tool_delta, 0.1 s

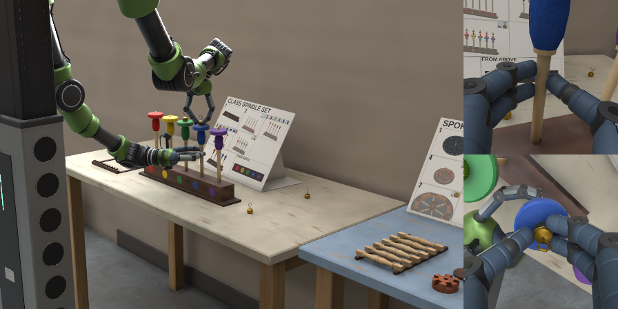R -108 478 2200, 4 100 -1, 100 -4 -5, 11, tips 0 -15 145, 12 14 146, -12 13 146. L -112 596 2198, 92 -1 38, 38 0 -92, 6, tips 0 13 145, 12 -11 146, -12 -11 147. Base. Camera 740, 0 26 96, 100 0 0

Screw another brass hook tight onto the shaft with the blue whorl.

R501500500500498562489t500511495i500491497m500491497 L500502500517500500494t500489495i500511495m500510496 B500500500
